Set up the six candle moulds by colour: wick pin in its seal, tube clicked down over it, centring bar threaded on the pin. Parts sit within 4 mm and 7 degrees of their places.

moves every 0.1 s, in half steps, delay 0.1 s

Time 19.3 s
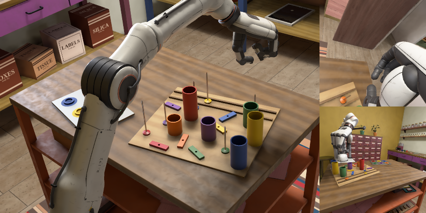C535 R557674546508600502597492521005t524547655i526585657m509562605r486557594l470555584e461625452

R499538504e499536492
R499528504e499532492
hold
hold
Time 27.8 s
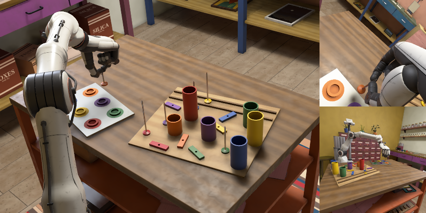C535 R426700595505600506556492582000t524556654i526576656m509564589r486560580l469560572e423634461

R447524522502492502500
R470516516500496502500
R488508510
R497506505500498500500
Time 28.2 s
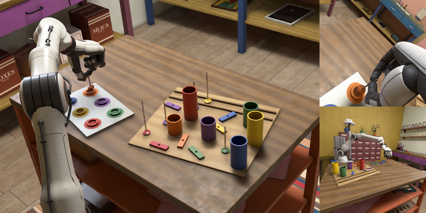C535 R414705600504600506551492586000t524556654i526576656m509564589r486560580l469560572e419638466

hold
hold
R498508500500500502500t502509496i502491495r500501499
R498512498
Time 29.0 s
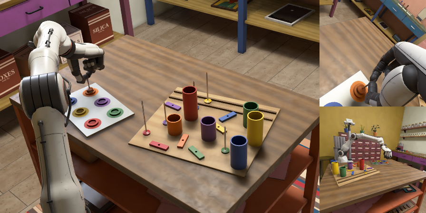C535 R413708599503600507550492586000t525556654i527576656m509564589r486561579l469560572e419637465

R504512509491500506500
R507510513485502509500
R506510511487500508500
R501510506
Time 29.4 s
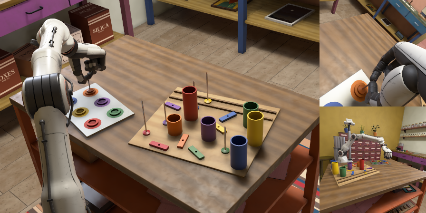C535 R414709600499600500550500586000t524556654i527576656m509564589r486561579l469560572e420641469

R498510500506500497500
R493510495516502489500
R490510488522500486500
R490512488522500486500
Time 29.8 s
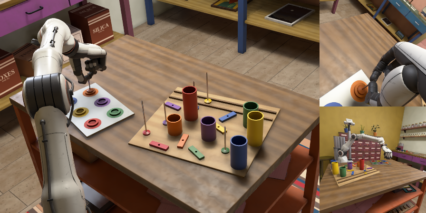C535 R414709599501600505551495586000t524556654i527576656m509564589r486561579l469560572e419638466

R492512491517500491500
hold
R503510507493500503500
R507510515481500510500
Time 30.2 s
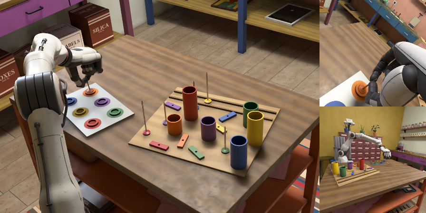C535 R413709598508598516550482585000t524556654i527576656m509564589r486561579l469560572e419634461

R510510519476500513500
R508510519476500513500
R505510513483500509500
hold
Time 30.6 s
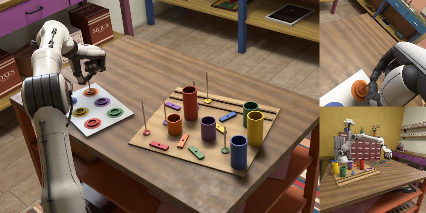C535 R414710600499600500551500586000t524556654i527576656m509564589r486561579l469560572e420641469

R498510498506500497500
R495510493515500491500
R492510489520500488500
R490510490520500488500
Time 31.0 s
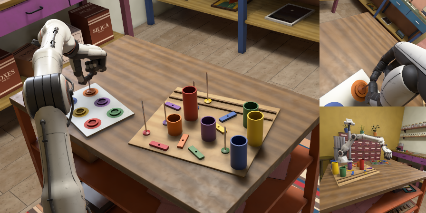C535 R414710599502600506551494586000t524556654i527576656m509564589r486561579l469560572e419637464

R493510495513500492500
hold
R501510506492500501500
R504510511485500507500t503509496
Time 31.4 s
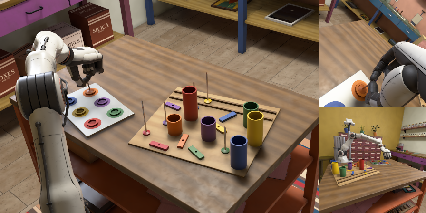C535 R413710598506599514550485585000t524556654i527576656m509564589r486561579l469560572e419635462

R505510513485500509500
R504510509489500506500
R501510504498500500500
R498510500504500497500
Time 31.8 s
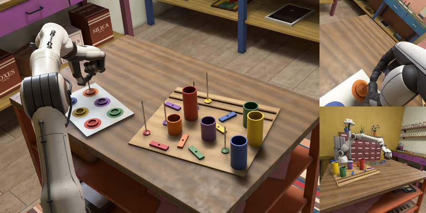C535 R413710599502600505551495586000t524556654i527576656m509564589r486561579l469560572e419638466

R498510500504500497500
R498510502
hold
hold
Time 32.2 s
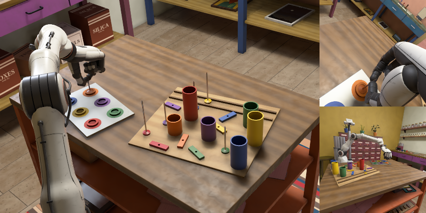C535 R413710599503600508550492586000t524556654i526576656m509564589r486561579l469560572e419637465

Rt501505498i500495498
Rt500501500i500499500
Rt500499500i500501500
Rt500498500i500502500
Rt500498500i500502500
Rt500497500i500503500
Rt500495500i499506500m500498506r500498505l501498504
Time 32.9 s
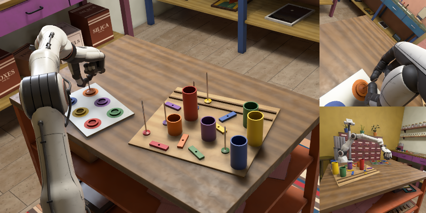C535 R413711599503600507550492586000t524553654i526579656m509564589r486561579l469560572e419637465

Rm500499508l500498504
Rt500497501m500499508r500498510l501497508
Rm499500509r500498507l500499504
Rm499500503r500500505
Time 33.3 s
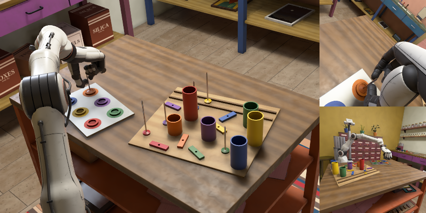C535 R413711599503600508550492586003t524549654i525584656m509562597r486558587l469557579e419637465

Rm500500503r500500503l501500502
Rm500500503r500500503l501500502
Rm500500503l501500502
Rm500500503r500499502l500500502
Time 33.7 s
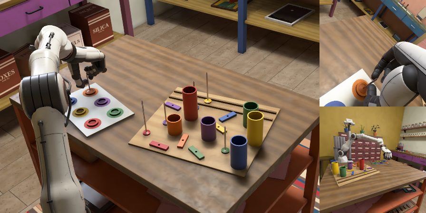C535 R413711599503600508550492586003t524549655i525585656m509562602r486558592l469557581e419637465

R499496504m500500503l500500502
R499484504
R500470502l501499502
R500456502
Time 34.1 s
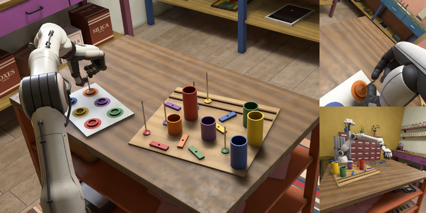C535 R413707599503600508550492586003t524549655i525585656m509562605r486557594l469556584e419636464

R508454499500504500500
R520464488500510498500
R538478475498520498500
R553484459498530500500
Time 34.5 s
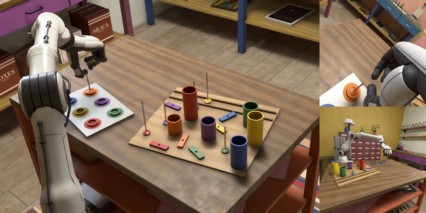C535 R416699596504600508555492583003t524549655i525585656m509562605r486557594l470556584e420635462

R564488451500536500500
R566494451500538498500
R564498451498538498500
R566500451496536499500
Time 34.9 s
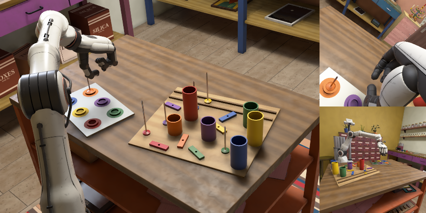C535 R430695585505600507575491565003t524549655i525585656m509562605r486557594l470556584e422631456

R568500451496536499500
R566502451496538499500
R564504449498538498500
R566504451497538496500
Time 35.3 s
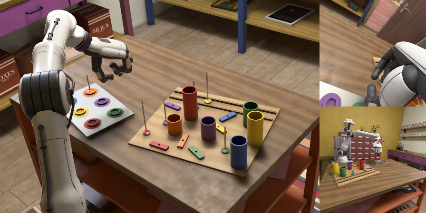C535 R447695572506600505592493539003t524549655i525585656m509562605r486557594l470556584e425627451

R566504451495538497500
R566506451496538499500
R568506449496538499500
R568506449496538499500
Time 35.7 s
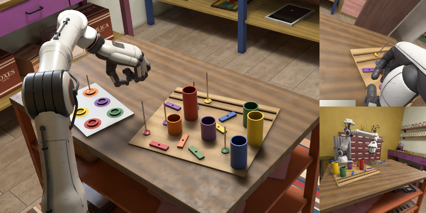C535 R460695562507600503599493515003t524549655i525585656m509562605r486557594l470556584e428627449

R566506451498536498500
R566506451498536498500
R564506451496536499500
R561508456496536499500
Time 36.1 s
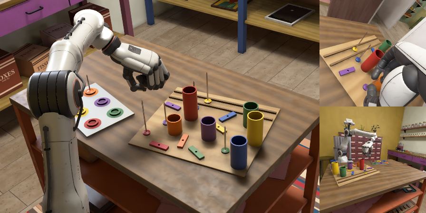C535 R476695548507600500599493484003t524549655i525585656m509562605r486557594l470556584e432626448

R550510464498528498500
R534512477498518498500
R516510489498510498500
R506508499
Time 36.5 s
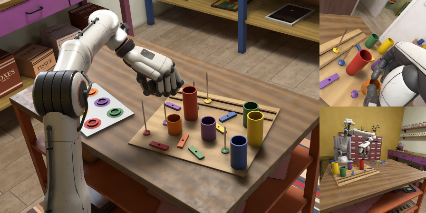C535 R484696542507600499595493469003t524549655i525585656m509562605r486557594l470556585e434626448

hold
hold
hold
R498514502
R500528500
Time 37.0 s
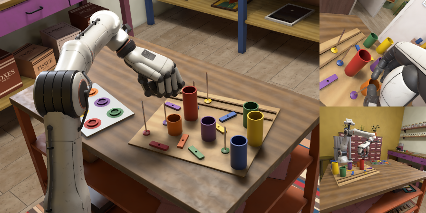C535 R484697542507600498595492469003t524549655i525585656m509562605r486557594l470556585e434626449

R500542500
R500548502
R498542502
R498530502
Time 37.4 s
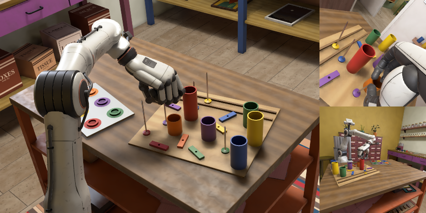C535 R484705541508600498595492469003t524549655i525585656m509562605r486557594l470556585e434627450

R499514504
hold
hold
hold
Rt500505500i500496501
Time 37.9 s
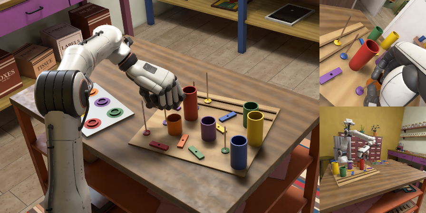C535 R484708542508600498595492469003t524549655i525585656m509562605r486557594l470556585e434627450

hold
Rt500505500i500495500
Rt501504500i501494500
Ri501494500
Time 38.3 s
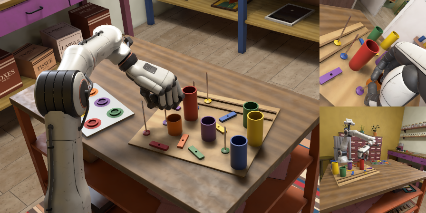C535 R484708542508600498595492469000t524554655i526581657m509562605r486557594l470556585e434627450

Rt500503500i501494500
Rt500501498i500498498
R500504502t501505496i501496496m500500497r500501497l500500497
Rt501508495i501492495m500499495r500500496l501500496
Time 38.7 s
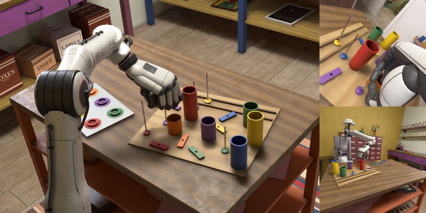C535 R484708541508600498595492469000t524555654i526577657m509562605r486557593l470556584e434627450

Rt501509496i501492496r500500496
Rm500500495r500500496l501501496
Ri501492496m500500495r500500496
Rr499500496l501501497
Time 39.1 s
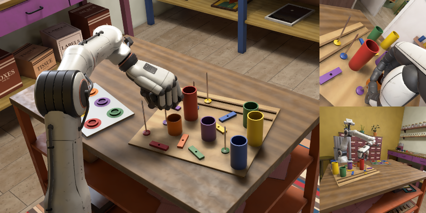C535 R484708541508600498595492469000t524556654i526576656m509561599r486557588l470556579e434627450

Rm500500496r499501496l500501497
Rm500500496r500501496l500501497
R499496504
R499484504m500501496r500501497l500501497
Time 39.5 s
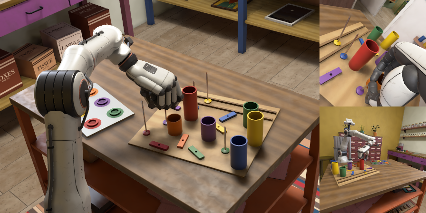C535 R484707542508600498595492469000t524556654i526576656m509561593r486558583l470558575e434627450

R490470510498494500500
R475460521498486500500
R459460530500476500500m500502498r499502498l500501499
R448472536500468500500
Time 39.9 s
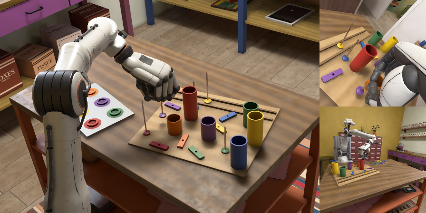C535 R479699545508600498598492479000t524556654i526576656m509563590r486559581l469559573e433626448

R443486541500464500500
R443496543500464500500
R441500544502464502500
R441502544502462502500
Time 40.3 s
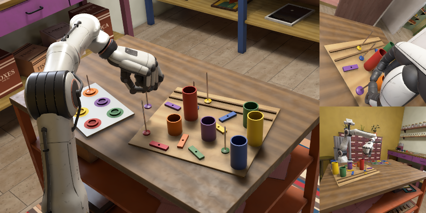C535 R468697553508600499600492503000t524556654i526576656m509564589r486560580l469560572e430625447

R441506542502462502500
R441510542500462502500
R441510544500464502500
R443510543502464502500
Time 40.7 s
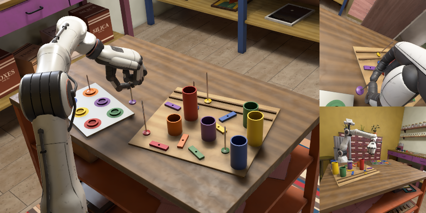C535 R455697561508600501595492531000t524556654i526576656m509564589r486560580l469560572e428625445

R441512544502462502500
R441512542502462502500
R443512541502464502500
R441512544502464502500
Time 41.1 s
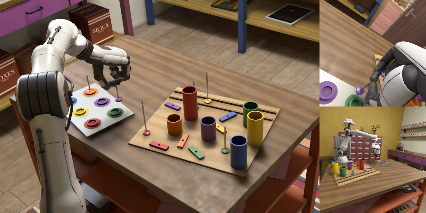C535 R440699571507600504580492559000t524556654i526576656m509564589r486560580l469560572e425625446

R443514543502464502500
R443516543502464502500
R454516535501470504500
R470516524501480504500
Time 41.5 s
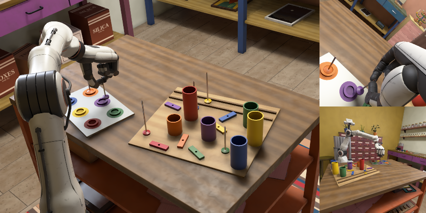C535 R430701579506600505565492576000t524556654i526576656m509564589r486560580l469560572e424626448

R484512513502490502500
R493508507502496502500
hold
hold
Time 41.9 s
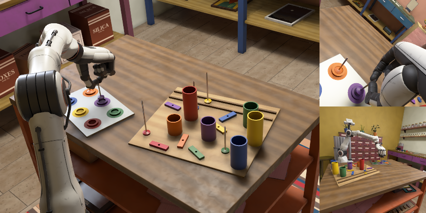C535 R426703581505600506559492581000t524556654i526576656m509564589r486560580l469560572e424626449

hold
R500510502t502509496i502491495r500502499
R502518502t502510496i502490495
R502520502
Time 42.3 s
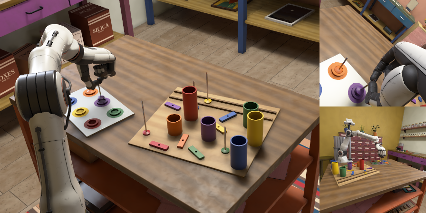C535 R426704581505600506559492580000t524556654i526576656m509564589r486561579l469560572e424626449

R501518504
R503514507493500507500
R508510511488500512500
R508510511490500510500
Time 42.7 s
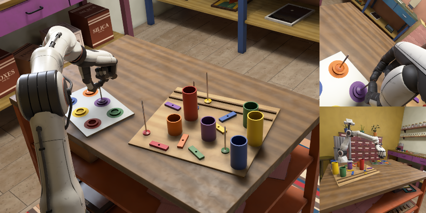C535 R427706581500600502559498581000t525556654i526576656m509564589r486561579l469560572e425628451

hold
R496508499506500497500
R491508494514500489500
R488508488519500484500
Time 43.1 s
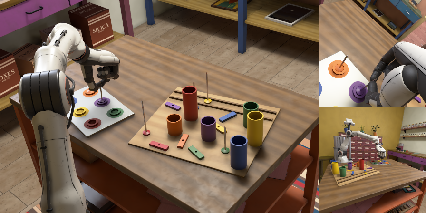C535 R427707581500600504559497581000t525556654i526576656m509564589r486561579l469560572e425628451

R487508486521500484500
R490508492514500489500
hold
R501508508493500503500
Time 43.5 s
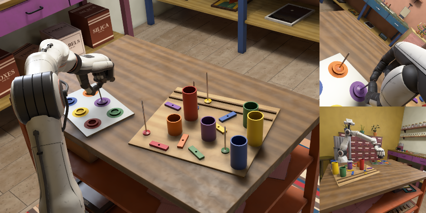C535 R426707579509598516558482579000t525556654i526576656m509564589r486561579l469560572e423624444

R507508513484500511500
R512508518478500514500
R510508519478500514500
R507508513486500511500
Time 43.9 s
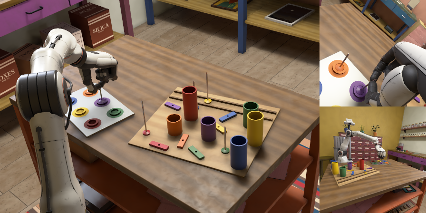C535 R427707581500600502559498581000t525556654i526576656m509564589r486561579l469560572e425628451

hold
R496510499505500495500
R491510494514500489500
R490510490518500486500
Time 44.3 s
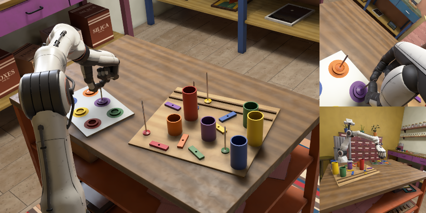C535 R427707581502600505559495580000t525556654i526576656m509564589r486561579l469560572e424627450

R490510490516500487500
R491510494511500492500
R496510501
R501512508494500503500
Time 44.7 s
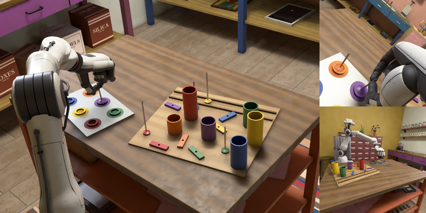C535 R426707580507599514559485579000t525556654i526576656m509564589r486561579l469560572e424625445

R506510511487500508500
R506510511487500508500
R503510507491500506500
R501510504498500500500
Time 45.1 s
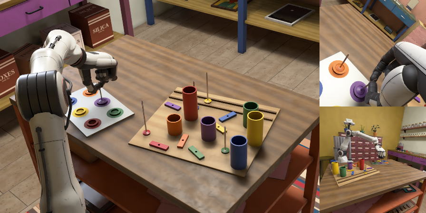C535 R427707581502600506559494580000t525556654i527576656m509564589r486561579l469560572e424627449

R498512500504500497500
R496512499
hold
R498510502500500498500
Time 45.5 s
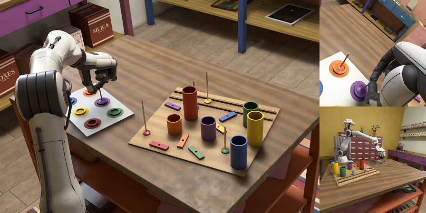C535 R427707581503600508559492580000t524556654i527576656m509564589r486561579l469560572e424626448

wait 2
Rt501507497i501493496
Rt500503499i500497499
Rt500499500i500501500
Rt500499500i500501500
Rt500498500i500502500
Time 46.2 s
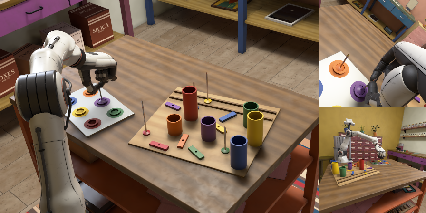C535 R427708581503600508559491580000t524555654i526577656m509564589r486561579l469560572e424626448

Rt500497500i500502500
Rt500494501i499507500m500499502r500499502l500499502
Rm500499508l500500504
Rr500497508l500498505
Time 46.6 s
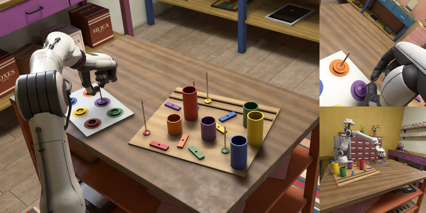C535 R427708580504600508559491580002t524550654i526583656m509563592r486560581l468559574e424626448

Rt500499500m499500509r500498505l501497508
Rm499501505r500498509
R501504504m500500503r500499507l501500504
Rm500500503r500499506l501500502
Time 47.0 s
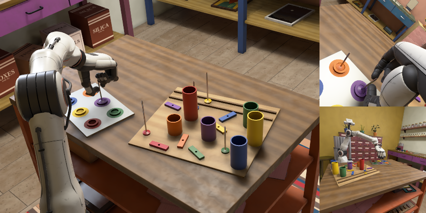C535 R427708580504600508559491580004t524549654i525585656m509563600r486557591l469556582e424626448

Rm500500503l501500502
Rm500500503
R498500502m500500503l500499502
R498492502
R499478504m500499502
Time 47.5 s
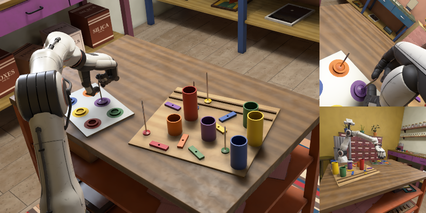C535 R427708580504600508559491580004t524549654i525585656m509563603r486557593l470556584e424626448

R501462504
R502450502l501500500
R513450493
R527458483
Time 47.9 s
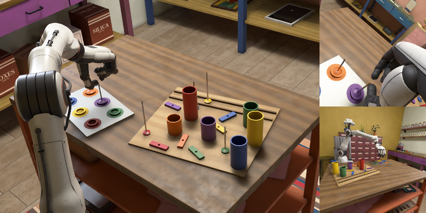C535 R427698580504600508559491580004t524549654i525585656m509562605r486557593l470555585e425625445

R549466466
R566474453
R577482445
R579490442
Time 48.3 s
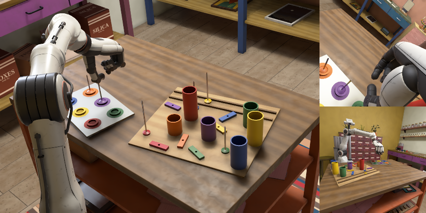C535 R437691573504600508559491580004t524549654i525585656m509562605r486557593l470555585e428622437

R582496440498500498500
R582498440
R581500442
R583502442
